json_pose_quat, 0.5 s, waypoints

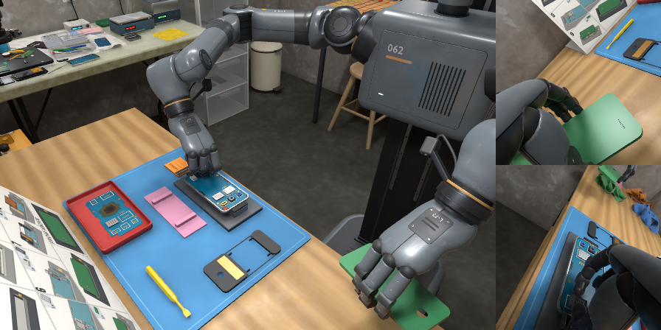R 520 -289 840, -2 -2 -100, 27 96 -2, 1, tips 17 33 108, 25 57 109, 6 45 64, -14 43 57. L 570 164 911, -1 1 -100, -94 34 1, 67, tips 17 -6 124, 28 -90 124, 6 -90 124, -16 -90 121. Camera 933 226 1355, -58 -54 -61, -67 74 -1
{"right": {"position": [0.520, -0.289, 0.840], "rotation": [0.007, -0.138, -0.990, 0.010], "gripper": 0.001, "thumb": [0.017, 0.033, 0.108], "index": [0.025, 0.057, 0.109], "middle": [0.006, 0.045, 0.064], "ring": [-0.014, 0.043, 0.057]}, "left": {"position": [0.570, 0.164, 0.911], "rotation": [0.000, 0.574, -0.819, -0.004], "gripper": 0.067, "thumb": [0.017, -0.006, 0.124], "index": [0.028, -0.090, 0.124], "middle": [0.006, -0.090, 0.124], "ring": [-0.016, -0.090, 0.121]}}

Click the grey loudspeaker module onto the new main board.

{"right": {"position": [0.520, -0.287, 0.831], "gripper": 0.000, "thumb": [0.018, 0.043, 0.103], "index": [0.024, 0.047, 0.103], "middle": [0.006, 0.045, 0.063], "ring": [-0.013, 0.043, 0.057]}, "left": {"gripper": 0.052, "thumb": [0.017, -0.019, 0.123], "index": [0.030, -0.083, 0.126], "middle": [0.005, -0.086, 0.124], "ring": [-0.019, -0.089, 0.121]}}
